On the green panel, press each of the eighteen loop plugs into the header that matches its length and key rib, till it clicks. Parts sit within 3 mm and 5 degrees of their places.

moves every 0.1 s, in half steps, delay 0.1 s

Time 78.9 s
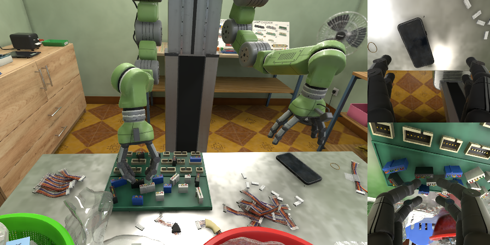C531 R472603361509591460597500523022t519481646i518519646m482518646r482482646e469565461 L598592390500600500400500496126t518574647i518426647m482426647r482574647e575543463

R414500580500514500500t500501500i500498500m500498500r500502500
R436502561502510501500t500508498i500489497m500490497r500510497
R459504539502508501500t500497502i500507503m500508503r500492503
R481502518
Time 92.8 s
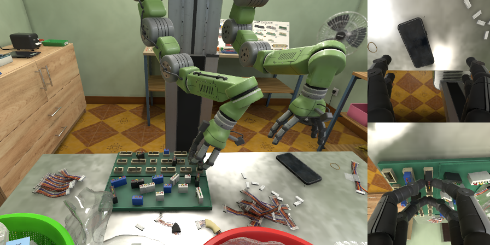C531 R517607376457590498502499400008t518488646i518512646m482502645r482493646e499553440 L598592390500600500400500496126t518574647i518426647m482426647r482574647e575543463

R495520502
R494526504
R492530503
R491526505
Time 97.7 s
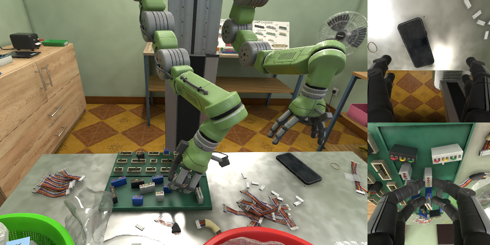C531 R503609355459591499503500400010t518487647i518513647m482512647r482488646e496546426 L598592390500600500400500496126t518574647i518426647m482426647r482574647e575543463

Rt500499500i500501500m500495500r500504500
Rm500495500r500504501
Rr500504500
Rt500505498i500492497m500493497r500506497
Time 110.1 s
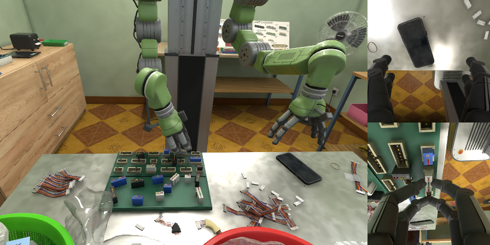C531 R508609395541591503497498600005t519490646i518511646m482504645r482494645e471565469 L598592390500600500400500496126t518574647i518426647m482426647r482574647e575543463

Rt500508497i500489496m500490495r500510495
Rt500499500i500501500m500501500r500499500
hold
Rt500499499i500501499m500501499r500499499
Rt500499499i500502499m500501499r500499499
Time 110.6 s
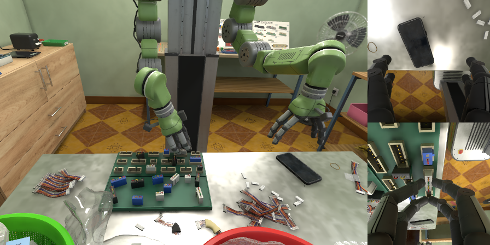C531 R508609395541591503497498600010t519487646i518513647m482506646r482492646e471565469 L598592390500600500400500496126t518574647i518426647m482426647r482574647e575543463

Rt500496500i500504500m500505500r500495500
Rt500495500i500504500m500509501r500493501
Rt500497500i500502500m500509501r500493501
Rt500500501i500501501m500506501
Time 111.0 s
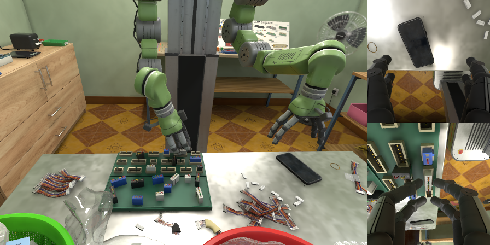C531 R508609395541591503497498600019t519482646i518517646m482514646r482486646e471565469 L598592390500600500400500496126t518574647i518426647m482426647r482574647e575543463

R499498502500502500500
R499490497500512500500
R496482494498524499500t500499500i500501500m500502500r500498500
R495474487498546499500
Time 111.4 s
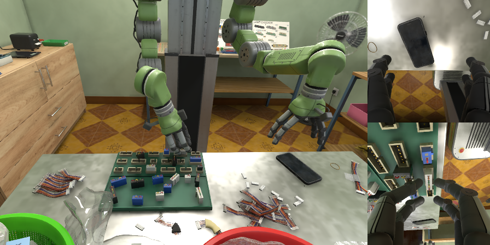C531 R507607394541591499505499600019t519483647i518517647m482517646r482483646e471565470 L598592390500600500400500496126t518574647i518426647m482426647r482574647e575543463

R492474483500566500500
R491484481500576500500
R490494478500580500500
R490498478500580500500
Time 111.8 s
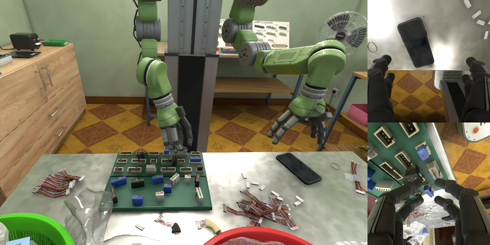C531 R505604389535591479554499584020t519482647i518518647m482518646r482482646e471567476 L598592390500600500400500496126t518574647i518426647m482426647r482574647e575543463

R489498480497580501500
R488500482497578501500
R488500482500578500500
R488498482500580500500
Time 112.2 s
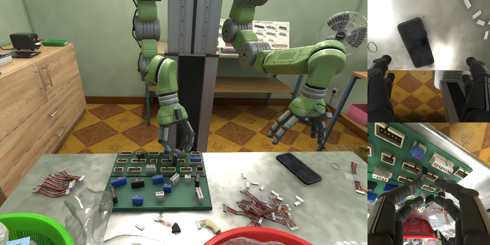C531 R503604384518591463591499542020t519482647i518518647m482518646r482482646e471568478 L598592390500600500400500496126t518574647i518426647m482426647r482574647e575543463

R488498484499576502500
R490500489500558500500
R494502493500536500500
R497502497500518500500
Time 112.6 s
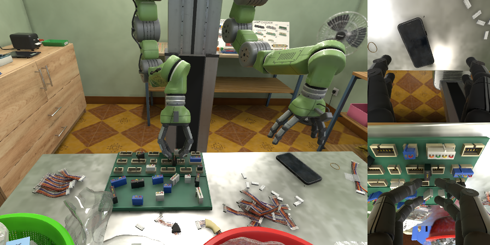C531 R500604381500591459600500500020t519482647i518518647m482518646r482482646e472568476 L598592390500600500400500496126t518574647i518426647m482426647r482574647e575543463

hold
hold
hold
R499512502
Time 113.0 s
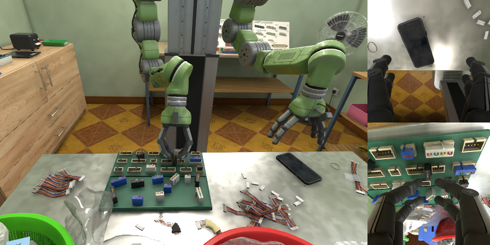C531 R500604381499591459600500497020t519482647i518518647m482518646r482482646e472568475 L598592390500600500400500496126t518574647i518426647m482426647r482574647e575543463

R499524502500498500500
R499526502
R497516501t500503500i500497500m500498500r500502500
R499508502t500505500i500495500m500496500r500504500
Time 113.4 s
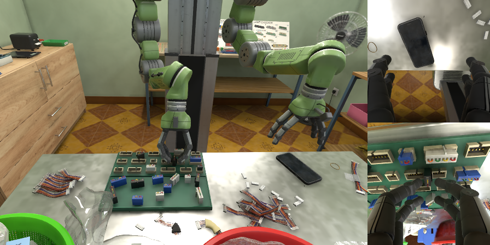C531 R500609381499591459600500498019t519483647i518518647m482518646r482482646e472568476 L598592390500600500400500496126t518574647i518426647m482426647r482574647e575543463

Rt500505500i500495500m500496500
Rt500505500i500494500m500495500r500504500
Rt500500499i500499499m500495500r500504500
Rt500500499i500499499m500495500r500504500
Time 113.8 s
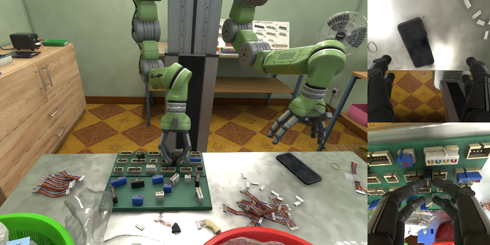C531 R500609381499591459600500498012t519486647i518514647m482513646r482486646e472569476 L598592390500600500400500496126t518574647i518426647m482426647r482574647e575543463

Rm500495500r500504500
Rm500495500r500504500
Rm500495500r500504500
Rr500504500
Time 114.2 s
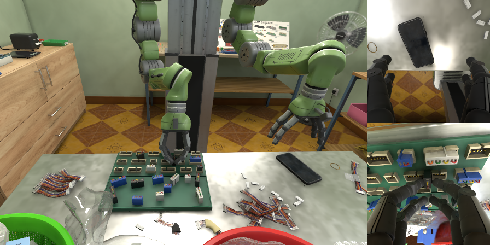C531 R500609381499591459600500498013t519485647i518514647m482507647r482491646e472569476 L598592390500600500400500496126t518574647i518426647m482426647r482574647e575543463

Rm500499500r500502500
Rt500511496i500484493m500485492r500515493
Rt500521490i500470484m500471481r500528482
Rt500528484i500462475m500463472r500537473
R499498502i500463476
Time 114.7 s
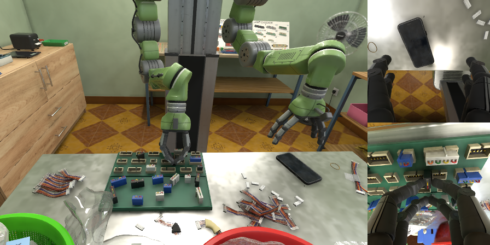C531 R500609381499591459600500498008t519487646i518512646m482504646r482494645e472569476 L598592390500600500400500496126t518574647i518426647m482426647r482574647e575543463

R499496502i500463476
R499494502
hold
hold
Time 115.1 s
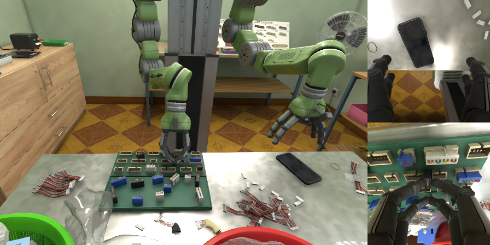C531 R500609381499591459600500498008t519488646i518512646m482504645r482495645e472568476 L598592390500600500400500496126t518574647i518426647m482426647r482574647e575543463

R499498502
hold
R499496502
R499484502
R499470502500498500500
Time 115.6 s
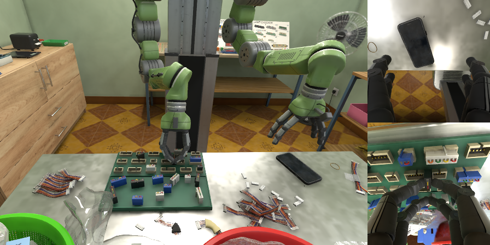C531 R500608381499591460600500498008t519488646i518512646m482504645r482495645e472568476 L598592390500600500400500496126t518574647i518426647m482426647r482574647e575543463

R505462504500488500500
R510462507500476500500
R522476514500454500500
R531490518500434500500
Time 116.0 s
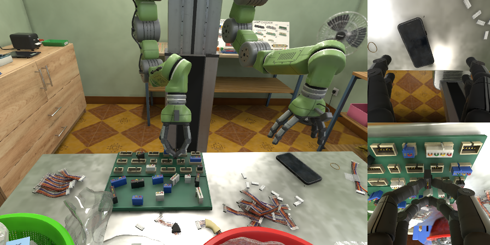C531 R502601382504591460599500511008t519488646i518512646m482504645r482495645e472567476 L598592390500600500400500496126t518574647i518426647m482426647r482574647e575543463

R536498523500424500500
R536498523500422500500
R535500524500420500500
R535500524500420500500
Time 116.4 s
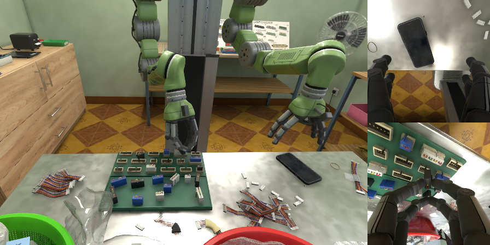C531 R510600387524592468579500561008t519488646i518512646m482504645r482495645e471567476 L598592390500600500400500496126t518574647i518426647m482426647r482574647e575543463

R534498526500422500500
R533500525499422502500
R532514527500420500500
R530526526500424500500
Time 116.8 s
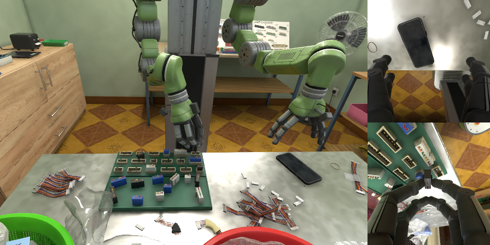C531 R518601392537592486534501594008t519488646i518512646m482504645r482495645e473565471 L598592390500600500400500496126t518574647i518426647m482426647r482574647e575543463

R522526521498442499500
R514516513498464499500
R506508507500482500500
hold
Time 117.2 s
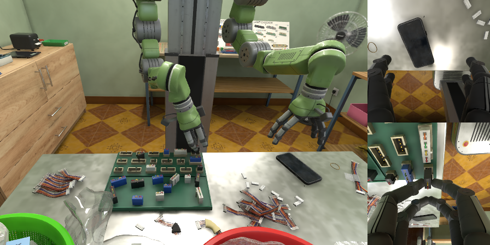C531 R522606396540592500497501600008t519488646i518512646m482504645r482495645e474565468 L598592390500600500400500496126t518574647i518426647m482426647r482574647e575543463

hold
R499498502
hold
R499500502501500498500
R499504502500500496500
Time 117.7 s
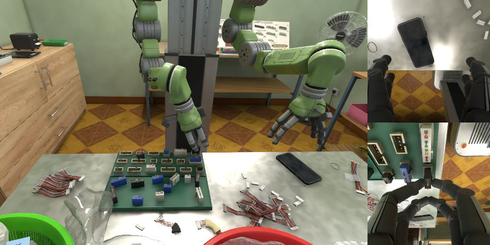C531 R522606396540592501496501600008t519488646i518512646m482504645r482495645e474565468 L598592390500600500400500496126t518574647i518426647m482426647r482574647e575543463

R499508502500500496500
R499512502
R500516500
R501520503
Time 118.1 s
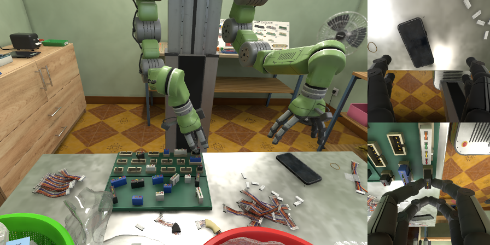C531 R522608396542591501496501600008t519488645i518512646m482504645r482495645e474565468 L598592390500600500400500496126t518574647i518426647m482426647r482574647e575543463

R503526503
R503530503
R503526503
R502518505
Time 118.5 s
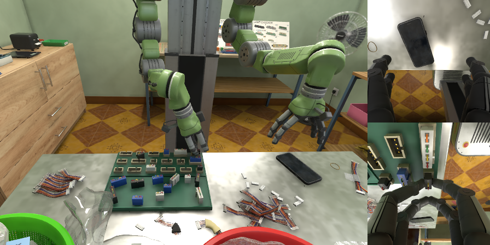C531 R522610396542591500496502600007t519490644i518513646m482504645r482495645e474566468 L598592391500600500400500496126t518574647i518426647m482426647r482574647e575543463

R500504504
R496492505
R497490503
hold
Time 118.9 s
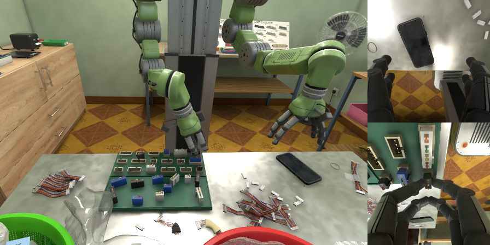C531 R522610396542591501496501600008t519489645i518513646m482504645r482495645e474566468 L598592390500600500400500496126t518574647i518426647m482426647r482574647e575543463

hold
hold
Rt499520489i500470483m500471481r500528482
Rt500507497i500489496m500489495r500510495
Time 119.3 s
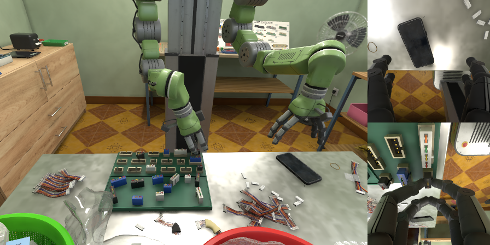C531 R522609396542591501496501600008t519488645i518512646m482504645r482494645e474566469 L598592390500600500400500496126t518574647i518426647m482426647r482574647e575543463

Rt500499500i500501500m500501500r500499500
Ri500501500m500501500
Rt500499500i500501500m500501500r500499500
Rt500498499i500501499m500502499r500499499
Rt500496500i500504500m500505500r500495500
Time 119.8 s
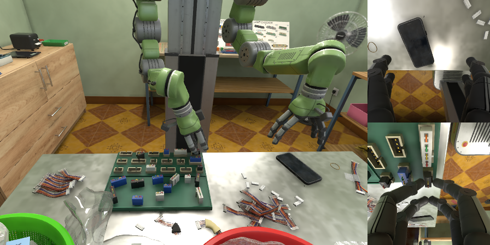C531 R522609396542591501496501600013t519486646i518515647m482507646r482492646e474566468 L598592390500600500400500496126t518574647i518426647m482426647r482574647e575543463

Rt500495500i500505500m500510500r500491500
Rt500497501i500503500m500510501r500492501
Rt499500501i500500501
R499498502i500499501r500497501
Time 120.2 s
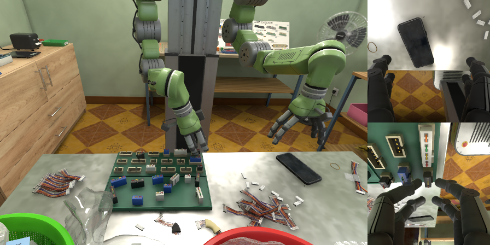C531 R522609396542591501496501600022t519481646i518519646m482516646r482484646e474566468 L598592390500600500400500496126t518574647i518426647m482426647r482574647e575543463

R499490502i500499500
R500480500500502500500i500498499m500499500r500501500
R499474488500510500500t500501500m500499500r500501500
R498474471500524500500i500499500
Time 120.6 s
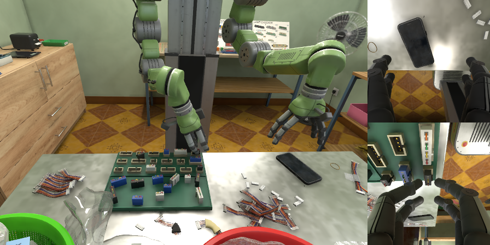C531 R522606396542591500498501600019t518482647i518517646m482517646r482483647e474565468 L598592390500600500400500496126t518574647i518426647m482426647r482574647e575543463

R498482440500550500500
R497494413502572501500
R495498402500582500500
R494498399500586500500
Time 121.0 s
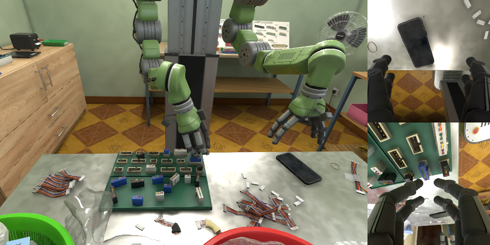C531 R522604381539591485536500593018t518483647i518517647m482517646r482483647e476564461 L598592390500600500400500496126t518574647i518426647m482426647r482574647e575543463

R494498401500586500500
R494498401499586502500
R494498401499586502500
R494498405497582501500
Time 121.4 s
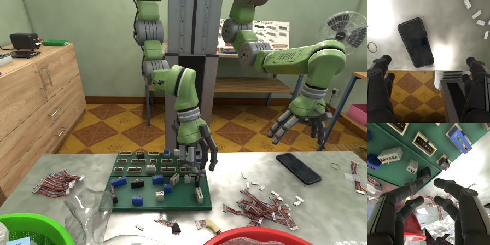C531 R520604359523592467583500555018t518483647i518517647m482517646r482483647e481561450 L598592390500600500400500496126t518574647i518426647m482426647r482574647e575543463

R494500430498564499500
R494500458498540499500
R497500483497520501500
R498498495
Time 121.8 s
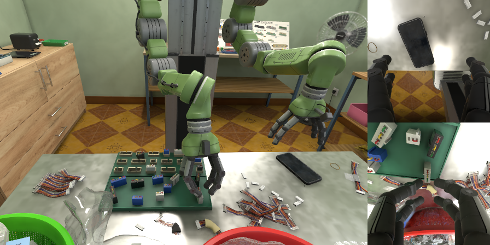C531 R519604346508591460598499519018t518483647i518517647m482517646r482483647e486557442 L598592390500600500400500496126t518574647i518426647m482426647r482574647e575543463

hold
hold
R498514504
R498526504
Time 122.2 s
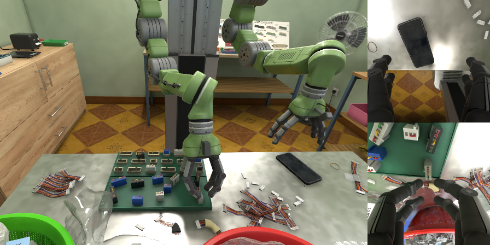C531 R519604345507591459599500517018t518483647i518517647m482517646r482483647e486557442 L598592390500600500400500496126t518574647i518426647m482426647r482574647e575543463

R498526504
R499514502t500503500i500497500m500498500r500503500
Rt500505500i500495500m500496500r500505500
R499502502t500505500i500495500m500495500r500505500
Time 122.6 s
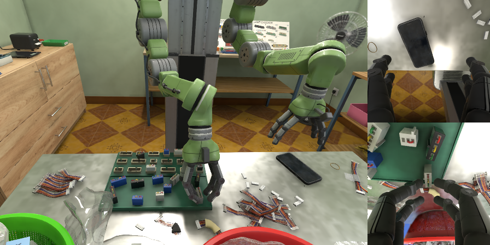C531 R519609345507591459598500517015t518485647i518515647m482516646r482485647e486558442 L598592390500600500400500496126t518574647i518426647m482426647r482574647e575543463

Rt500505500i500495500m500495500r500505500
Rt501500500i500499500m500495500r500505500
Rt500499500m500495500r500505500
Ri500500499m500495500r500505500
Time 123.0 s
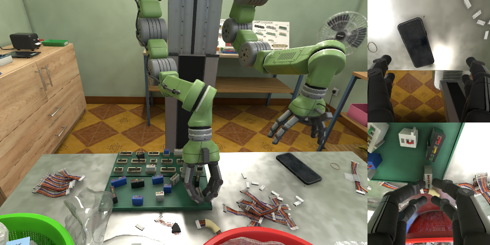C531 R519609345507591459598500517010t518487647i518513647m482510647r482491647e486558442 L598592390500600500400500496126t518574647i518426647m482426647r482574647e575543463

Rm500495500r500505500
Rt500507497i500490496m500492496r500508496
Rt500518491i500475488m500478487r500523486
Rt500527485i500463478m500466476r500534475
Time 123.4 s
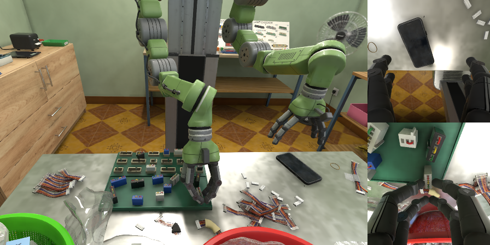C531 R519609345507591459598500517008t518488646i518512646m482506646r482494646e486558442 L598592390500600500400500496126t518574647i518426647m482426647r482574647e575543463

Rt500528484i500462475m500465474r500536473
R497494501
R497482501r500535474
R497470503500502500500
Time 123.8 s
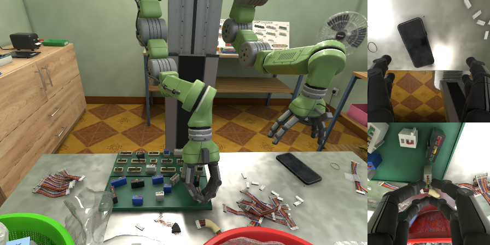C531 R519608345507591459598500517005t518489646i518510646m482505645r482496645e486558442 L598592390500600500400500496126t518574647i518426647m482426647r482574647e575543463

R488460508500512500500
R472458514501526498500
R444474528503548499500
R421490539502570501500
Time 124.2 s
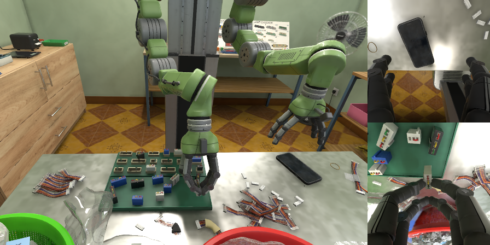C531 R515601347502591459600499504005t518489646i518510646m482505645r482496645e484558444 L598592390500600500400500496126t518574647i518426647m482426647r482574647e575543463

R410498545500582500500
R407500546500584500500
R407500546501584503500
R407500546501586503500
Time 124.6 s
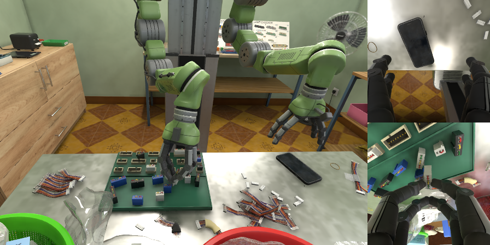C531 R496601357481591464587499450005t518489646i518510646m482505645r482496645e481561450 L598592390500600500400500496126t518574647i518426647m482426647r482574647e575543463

R408500549502586501500
R410500550502586501500
R412500551502584501500
R415502550501582503500
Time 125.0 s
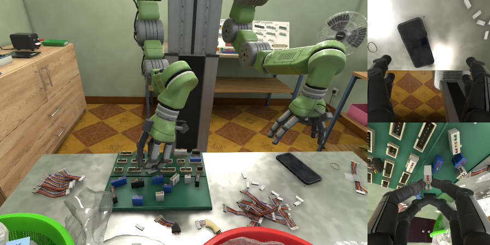C531 R479600365466592480549499413005t518489646i518510646m482505645r482496645e479561450 L598592390500600500400500496126t518574647i518426647m482426647r482574647e575543463

R435514539501564503500
R459526523502540501500
R479526513502520501500
R491518505
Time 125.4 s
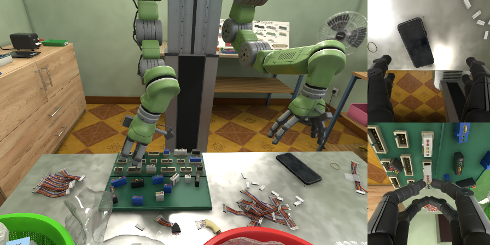C531 R465604374460592498505500400005t518489646i518510646m482505645r482496645e476561450 L598592390500600500400500496126t518574647i518426647m482426647r482574647e575543463

hold
R501502503
hold
hold
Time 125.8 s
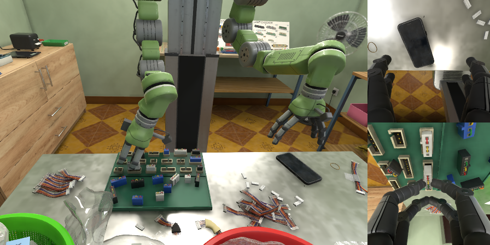C531 R464606374459591499503500400005t518489646i518510646m482505645r482496645e476562450 L598592390500600500400500496126t518574647i518426647m482426647r482574647e575543463

R499500502500502500500
R500504500499504502500
R499508502
R499512502
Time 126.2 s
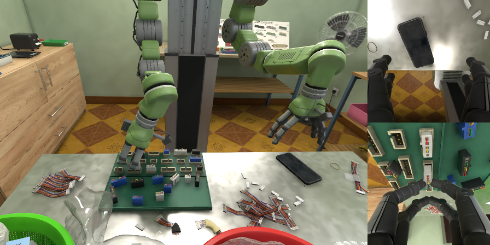C531 R464607374459591499501500400005t518489646i518510646m482505645r482496645e476562449 L598592390500600500400500496126t518574647i518426647m482426647r482574647e575543463

R499516502
R498522504
R498528505
R496532505
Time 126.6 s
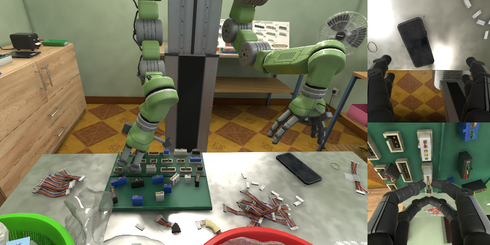C531 R464609374459591499501499400005t518490645i518511645m482505645r482496645e476562449 L598592391500600500400500496126t518574647i518426647m482426647r482574647e575543463

R496530505
R496520505
R498508505
R498494504
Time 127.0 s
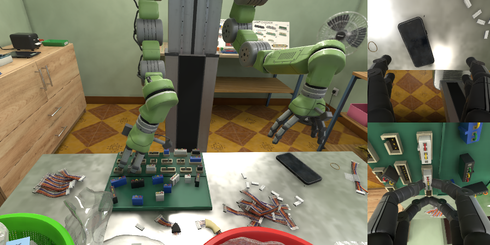C531 R464610374459591498501499400005t517489645i518510645m482505645r482496645e476562450 L598592391500600500400500496126t518574647i518426647m482426647r482574647e575543463

R499494502
hold
hold
R501496503500500500500
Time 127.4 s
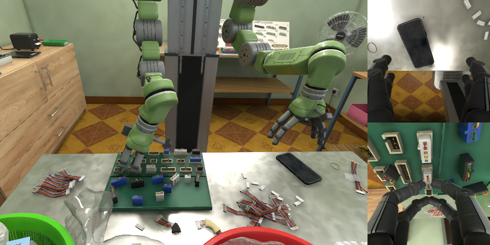C531 R464609374459591499501500400005t518489646i518510645m482505645r482496645e476562450 L598592390500600500400500496126t518574647i518426647m482426647r482574647e575543463

R499496502
hold
Rt500521489i500470483m500473483r500528482
Rt500507497i500489496m500490495r500510495
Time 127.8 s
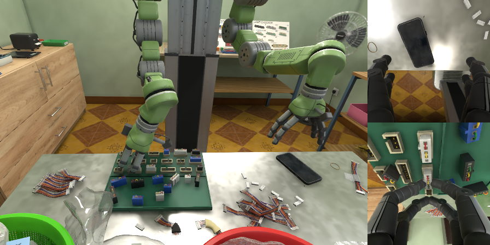C531 R464609374459591500501500400006t518489646i518511646m482506645r482495646e476562449 L598592390500600500400500496126t518574647i518426647m482426647r482574647e575543463

Rt500499500i500501500m500501500r500499500
Rt500499500
Rt500499500i500501500m500501500r500499500
Rt500498499i500501499m500501499r500499499
Rt500496500i500504500m500505500r500495500
Rt500496500i500505500m500508500r500491500
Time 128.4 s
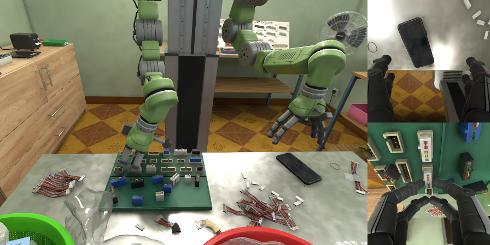C531 R464609374459591499501500400011t518486646i518513646m482508646r482493646e476562449 L598592390500600500400500496126t518574647i518426647m482426647r482574647e575543463

Rt500498501i500503501m500507501r500492501
Rm500505501
R501498503r500497501
R499490502
